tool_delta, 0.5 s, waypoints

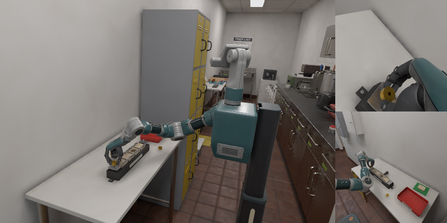R -237 572 986, 0 100 2, -100 0 9, 20, tips 15 28 124, 24 63 126, 6 63 126, -10 41 57, -22 41 52. Base. Camera 665, 2 28 96, 100 -6 0

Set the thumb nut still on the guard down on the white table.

R561450490500500482486t501518494i498490498m500490496r500501499l500501498 B500500500
